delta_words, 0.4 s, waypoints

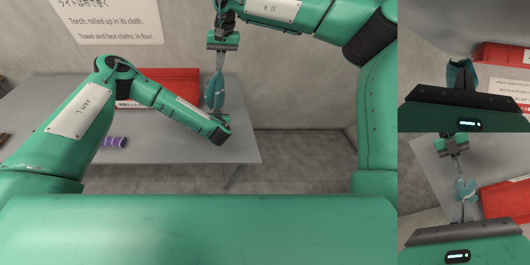R 85 299 540, 0 100 -1, -99 0 11, 3. L 80 491 470, 2 39 92, -100 -5 4, 2. Base. Head 0 55. Camera 625, 0 82 57, 100 0 0

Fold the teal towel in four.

R left 3 down 16 near 20 tipnear 1 cw 6 open 1 L left 17 down 9 near 41 tipnear 7 cw 9 open 1 B500500500
